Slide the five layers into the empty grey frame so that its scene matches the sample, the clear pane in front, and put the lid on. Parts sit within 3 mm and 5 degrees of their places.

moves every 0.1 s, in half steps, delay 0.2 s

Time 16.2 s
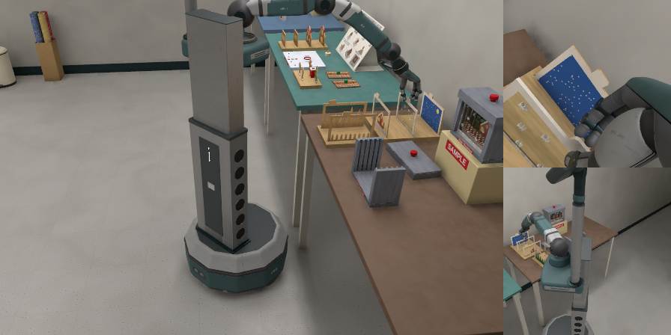C532 R671703709500598482599503516010t516536624i522561625m504560624e570602717

Ri499490497m500491497
Rt501512496i499489496m501490496
Rt502519493i499488495m501489495
Rt502524490i499487494m501488493
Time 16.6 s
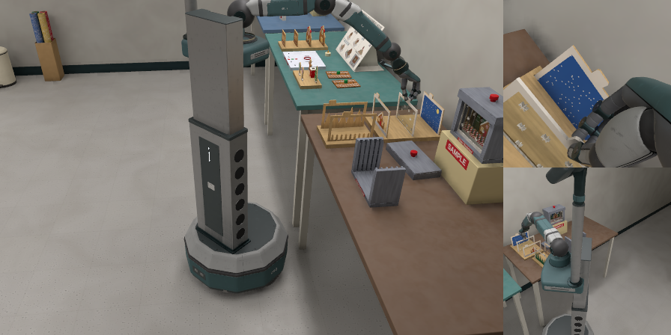C532 R671703709500598482599503516000t517539624i521554624m504553623e570602717

Rt502525489m500488492
Rt501526487i498487494
hold
hold
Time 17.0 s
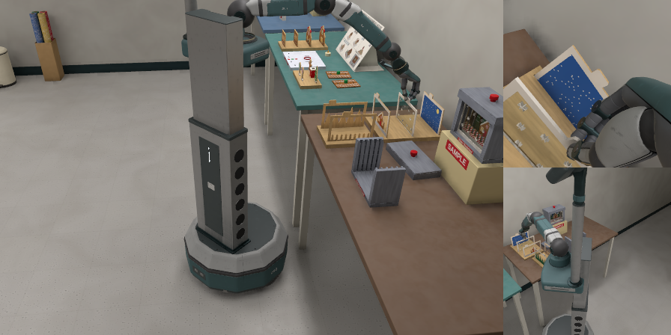C532 R671703709500598481599503516000t518540624i522553624m509552622e570602717

R498490499
R498474499
R498454499
R498436499
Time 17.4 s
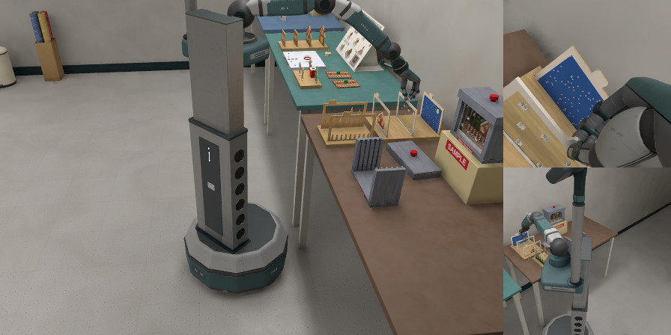C532 R671701709500598481599503516000t517540624i521553624m508552622e569600717

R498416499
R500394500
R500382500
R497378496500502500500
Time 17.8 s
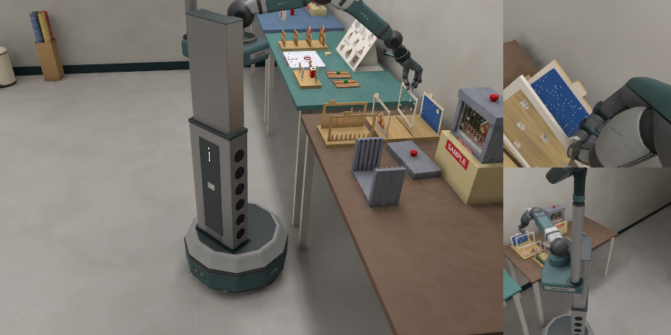C532 R671685709500598481599503516000t518540624i521553624m508552622e566588717

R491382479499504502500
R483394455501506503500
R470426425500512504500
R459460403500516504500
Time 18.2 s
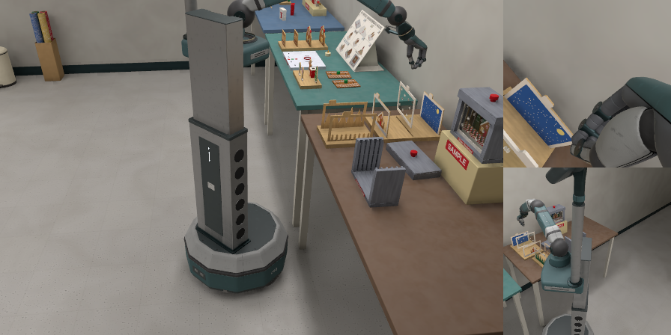C532 R669660705500598481599503514000t516544623i521552623m507549620e560574716

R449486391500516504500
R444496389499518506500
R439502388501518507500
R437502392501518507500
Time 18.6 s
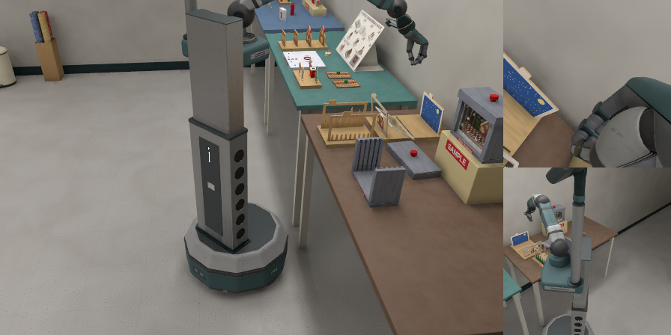C532 R659655684494598482600506502000t516544623i521552623m507549620e554567708

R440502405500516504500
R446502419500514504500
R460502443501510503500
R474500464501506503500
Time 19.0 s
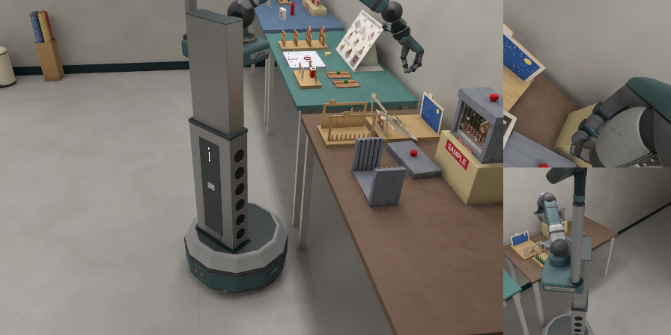C532 R647656665489598484599510491000t516544623i521552623m507549620e549563700

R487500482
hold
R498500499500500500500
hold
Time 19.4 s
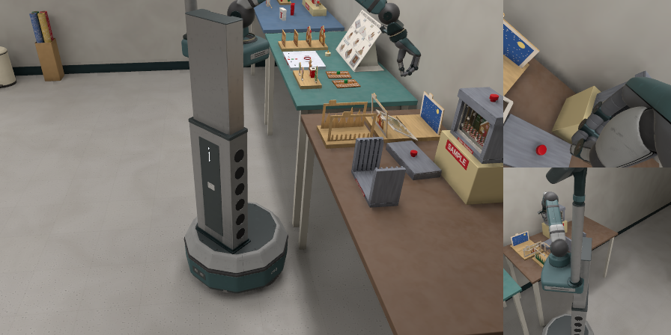C532 R643656660487598484599511488000t516544623i521552623m507549620e548562698

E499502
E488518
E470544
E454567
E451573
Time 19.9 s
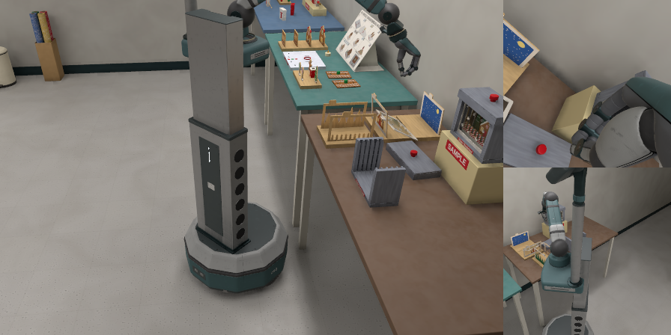C532 R643656660487598484599511488000t516544623i521552623m507549620e548562698

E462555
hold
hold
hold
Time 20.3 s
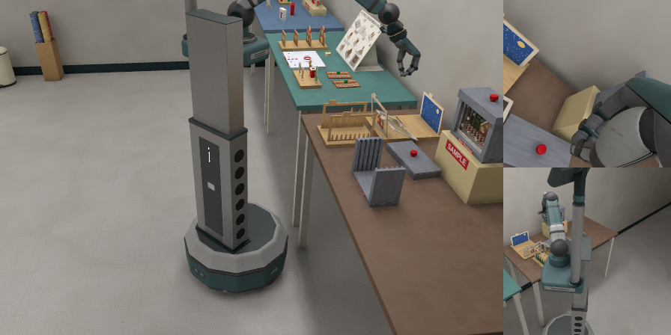C532 R643656660487598484599511488000t516544623i521552623m507549620e548562698

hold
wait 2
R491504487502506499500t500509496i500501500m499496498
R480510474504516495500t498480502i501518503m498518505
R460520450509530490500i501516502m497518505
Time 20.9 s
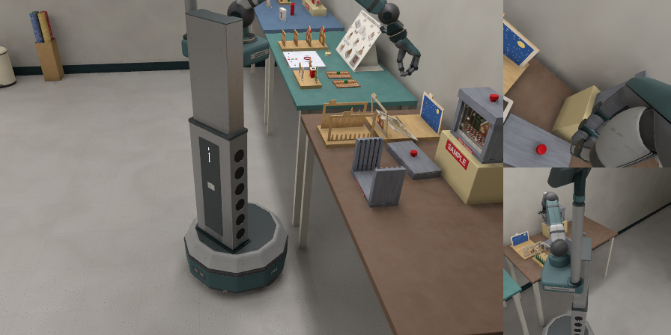C532 R643656660487598484599511488000t516544623i521552623m507549620e547562698

R440530430512542485500i500514502m497513504
R424538413515552481500i500505500m498508501
R411544407516558478500t500498500
R405544406517560476500
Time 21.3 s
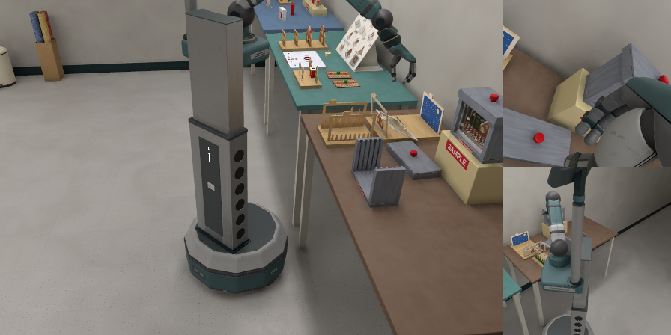C532 R634661649493600494593504465027t515525625i521569626m505565625e543560692

R400544409517560476500
R397546414516560473500i500499500
R392550417516560471500
R389550422514560471500
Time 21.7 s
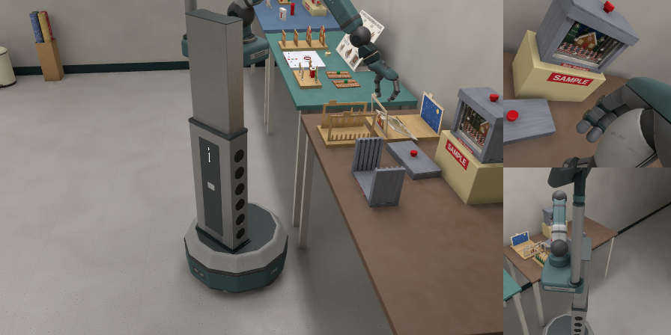C532 R616670631510599506570497429030t515524624i521570625m504569625e536559684

R385550427515560469500
R383548433513560468500
R381550441513558468500
R388548449510552470500
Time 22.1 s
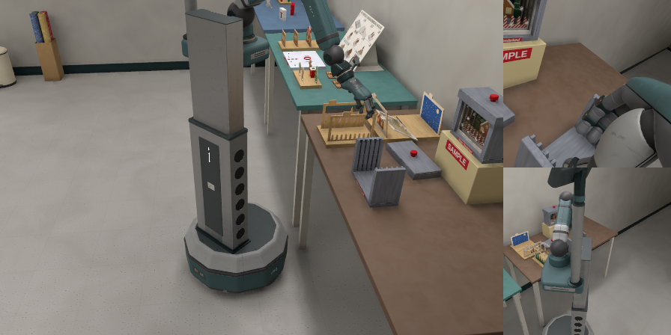C532 R591681614539592506527495404030t515524624i521569625m504569625e529561674

R399542458508546471500
R425530471506534479500
R451520482504522486500
R475510491
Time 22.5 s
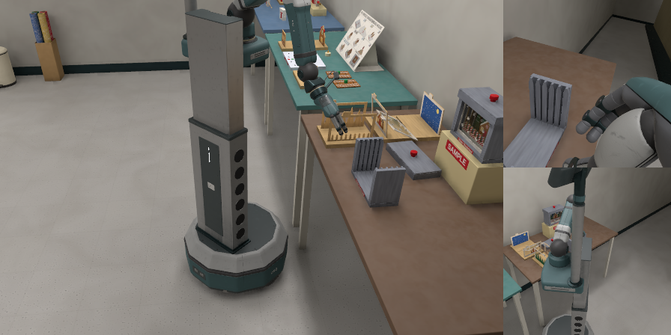C532 R574689606556583497496499400030t515524624i521569625m504569625e524566665

R490504497501504498500
hold
hold
B500500501
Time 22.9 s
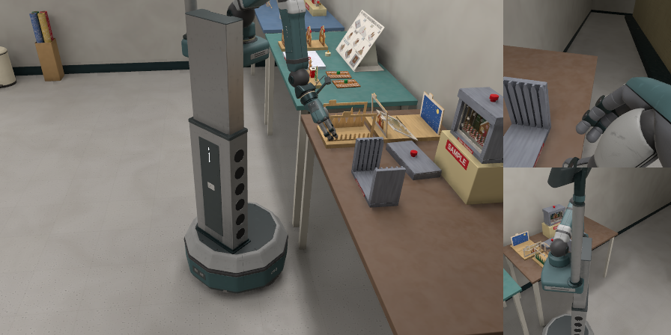C532 R569690605559581494488501401030t515524624i521569625m504569625e523567663

B498500505
B496500514
B492500526
R500500500 B489500539
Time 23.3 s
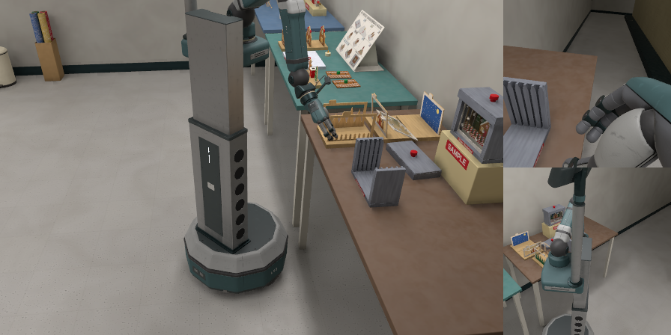C532 R570690605559581494490500401030t515524624i521569625m504569625e523567663

B485499549
R502500501 B483499560
B480498568
B478498577
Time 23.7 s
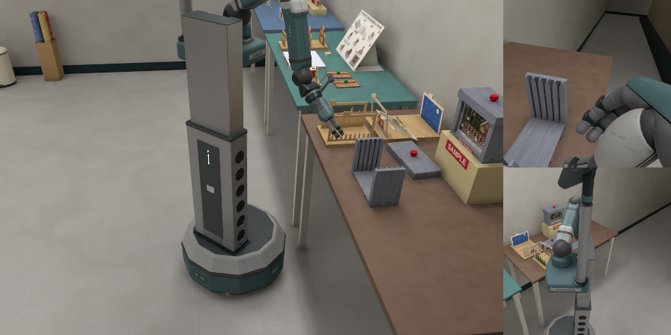C532 R578690612559581501501500400030t515524624i521569625m504569625e524567665

R499500502 B475498583
B474497588
B472497592
R502500501 B472497594
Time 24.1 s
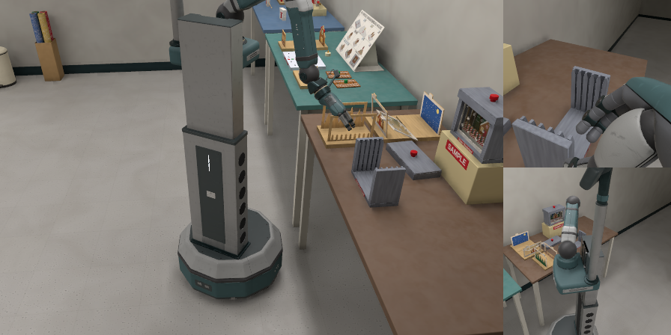C532 R590690628558581513521501402030t515524624i521569625m504569625e527567668

B471496593
B472496593
B472496589
B474496583
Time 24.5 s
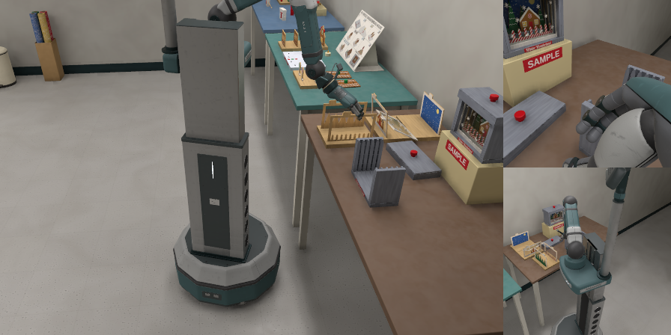C532 R601690651553581527545501411030t515524624i521569625m504569625e530567674

B476497576
B478497568
B479497561
R500500500 B482497553
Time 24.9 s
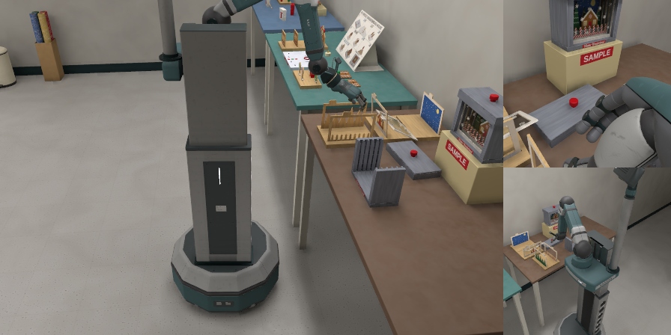C532 R605690672545581538564501423030t515524624i521569625m504569625e531567679

B485498542
R500500500 B489498532
B492498522
R500500500 B496498513
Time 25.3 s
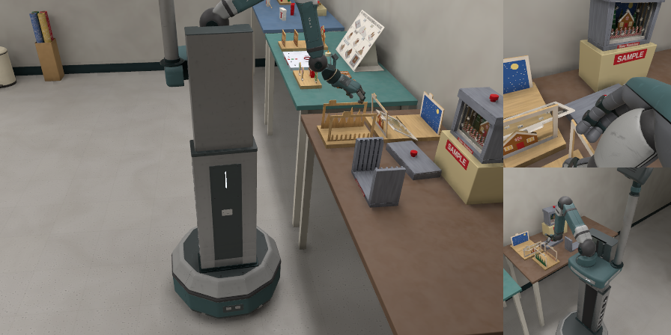C532 R606690684540581544574501432030t515524624i521569625m504569625e531567681

R499500498 B501498501
B509498489
B521498477
B533497466
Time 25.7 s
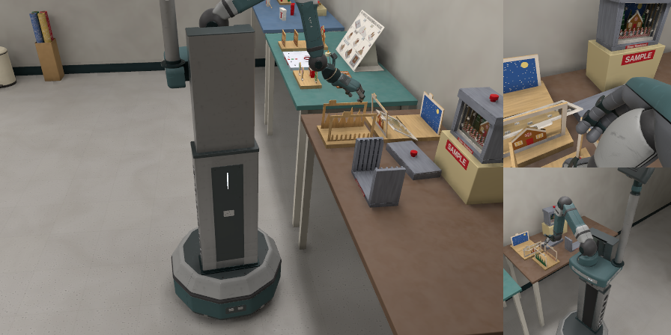C532 R606690684540581544574501432030t515524624i521569625m504569625e531567682

R500500504 B543497457
R501500502 B552497448
B559496440
B564495431
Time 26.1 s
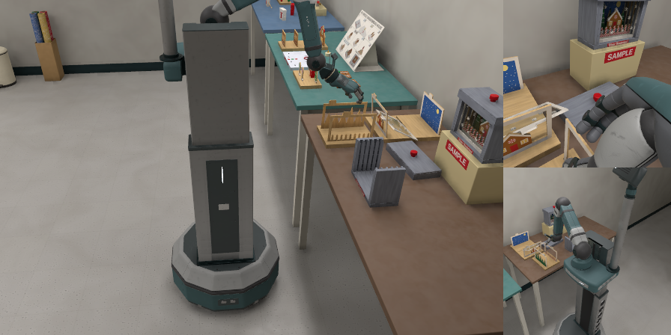C532 R604690682545581538564500423030t515524624i521569625m504569625e529568689

R500500500 B567495427
B568495427
B566496429
B562496432
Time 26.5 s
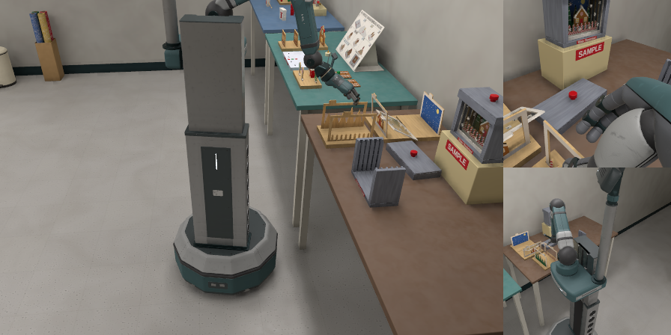C532 R600690678553581527545500411030t515524624i521569625m504569625e529568701

R500500500 B556497438
B549497446
B539498458
R500500497 B529499471
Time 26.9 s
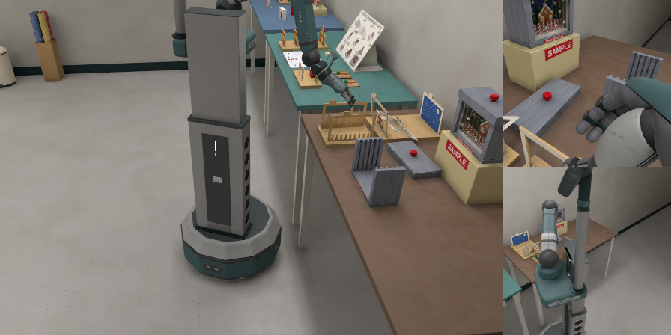C532 R597690675557581516527500404030t515524624i521569625m504569625e531567712

B517500485
R500500500
R500500500
hold
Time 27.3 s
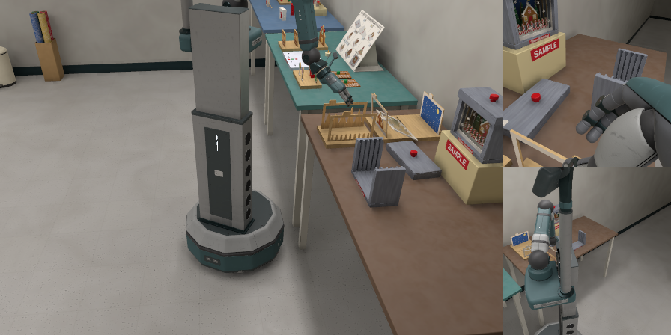C532 R596690676558581513521500402030t515524624i521569625m504569625e533567716

hold
hold
hold
hold
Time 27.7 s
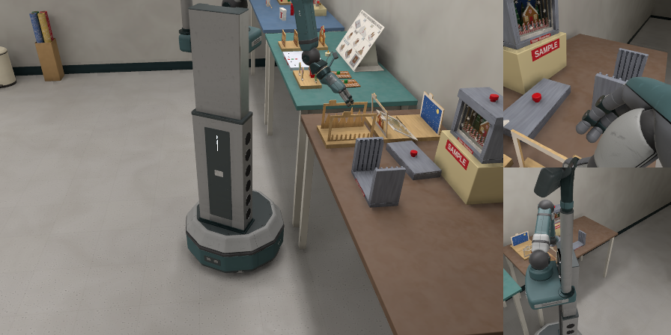C532 R596690676558581513521500402030t515524624i521569625m504569625e533567716

hold
hold
R499508497501500503500
R500518493504500505500
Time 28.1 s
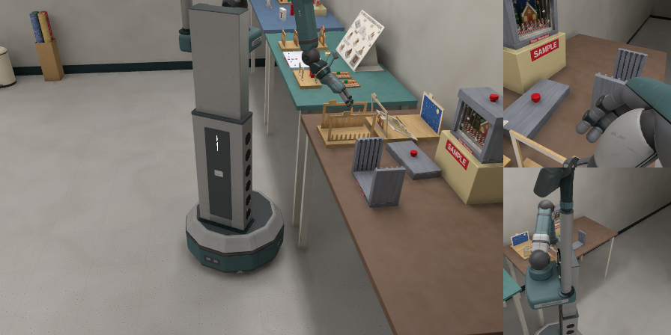C532 R596690675558581513521500402030t515524624i521569625m504569625e533567716

R501532488507502507500
R502542487506502509500
R501542491
R499536497501500503500
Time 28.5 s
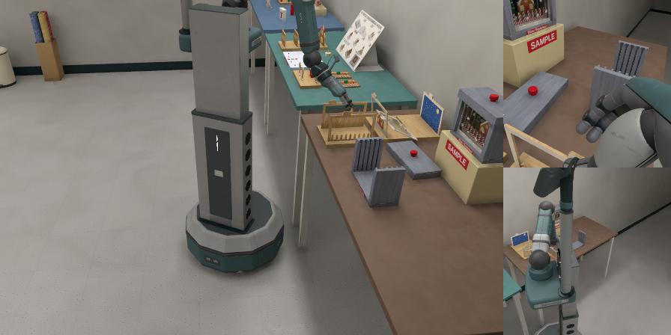C532 R596696674554583515520505402030t515524624i521569625m504569625e534571714

R498528499
R497522501
R500512500
R500504500
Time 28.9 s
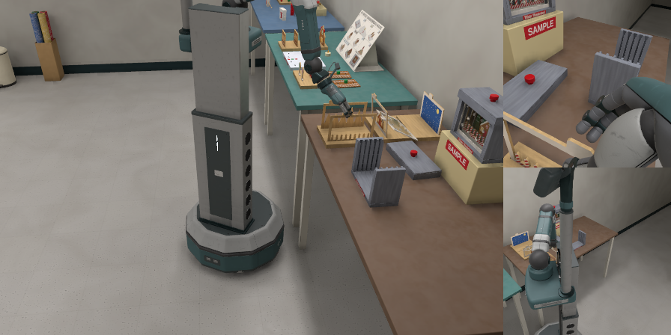C532 R596703673553583516520506402030t515524624i521569625m504569625e536576712

hold
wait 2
Rt501508500i500493500m500493500
Rt502514499i500491499m500491499
Rt502515499i500491499m500490498
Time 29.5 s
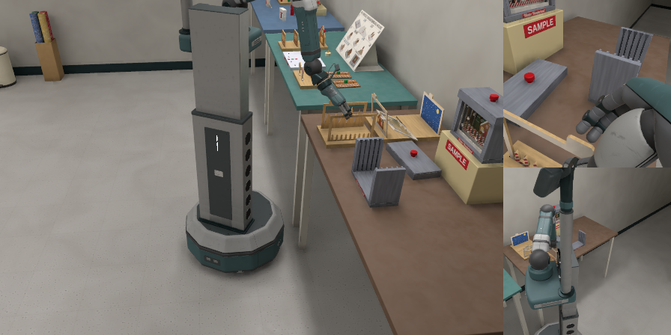C532 R596703673553583516520506402029t515524624i521568626m504569625e536577712

Rt502515498i500490498m500490497
Rt501511498i500490498m500490497
Rt501508498i499490497m500490497
Rt501512496i499488496m501490497
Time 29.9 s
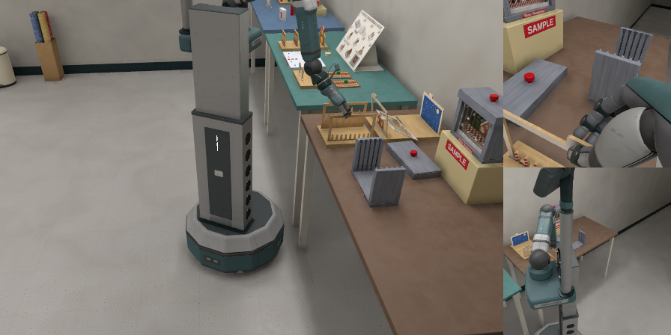C532 R596703673553583516520506402001t517541624i522557624m504557623e536577712

Rt502518492i498487494m501490495
Rt502524490i499487494m501489494
Rt501525489i499487494m500488492
Rt501526488
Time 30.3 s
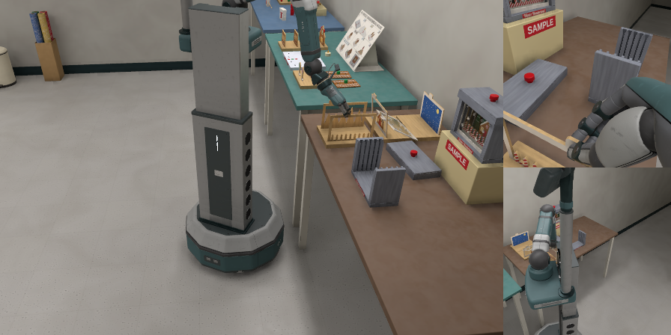C532 R596703673553583516520506402000t517540624i521554624m505552623e536577712

Rt500526487
R500498500
R500486500
R501472498
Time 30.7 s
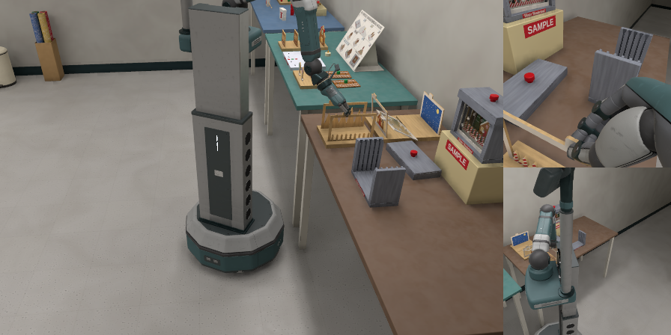C532 R596703673553583516520506402000t517540624i522553624m508553622e536577712

R501452498
R500432500
R499406502
R500386500
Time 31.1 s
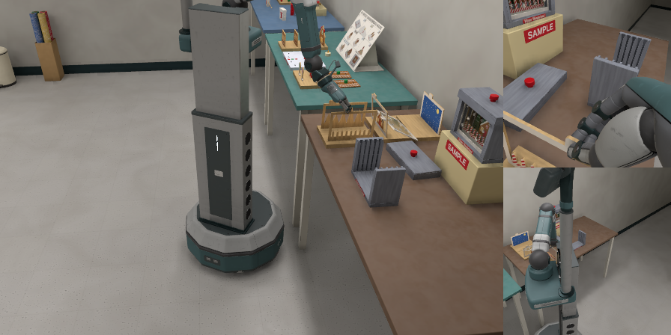C532 R596696673553583516520505402000t517540624i522553624m508552622e533569714

R502374501
R509374504
R538384509500494500500
R570404514500488500500
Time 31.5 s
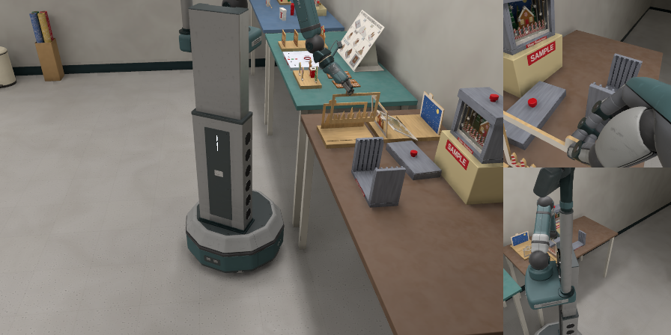C532 R596669673553583516520505402000t517540624i522553624m508552622e522552724

R600440524497484501500
R620474533498480499500
R629494541498480499500
R627500547497480498500
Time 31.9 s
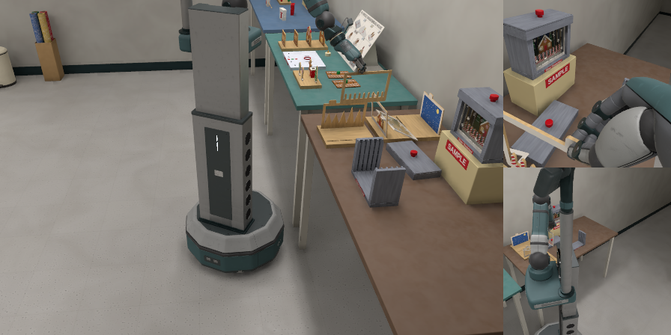C532 R611655676551584519529504404000t517540624i522553624m508552622e524551729

R623500554497480498500
R620502559497480498500
R617502562497480498500
R617502567498482496500
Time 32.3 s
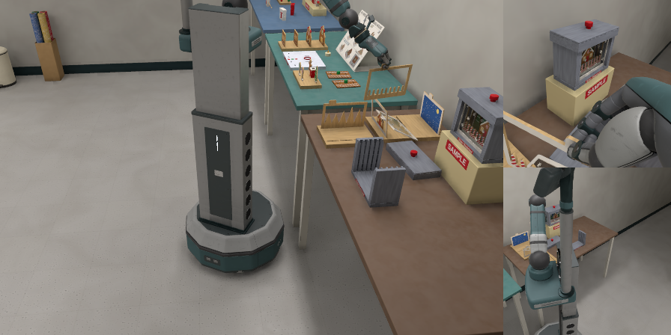C532 R640655687548584526544503410000t517540624i522553624m508552622e536560731

R613502572498482496500
R608502575498482496500
R597502575498484496500
R582502568499486497500
